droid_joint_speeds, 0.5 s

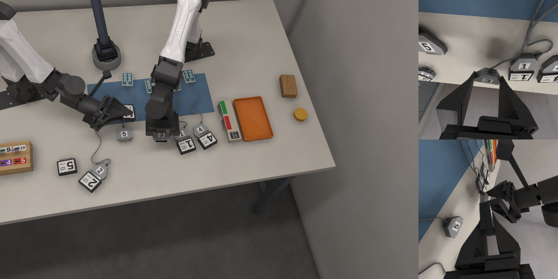R joints 42 -11 162 -44 83 78, 290 -11 897, 63 72 -30, 7 33 94, 16. L joints 38 11 110 33 99 17, 368 72 851, 44 -16 -89, 33 94 0, 52. Camera 887 -165 1984, -35 30 -89, 39 91 15

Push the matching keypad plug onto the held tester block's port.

[0.00, 0.00, 0.00, 0.00, 0.00, 0.00, 0.92, -0.21, -0.01, -0.08, 0.28, -0.80, -1.23, 0.44]
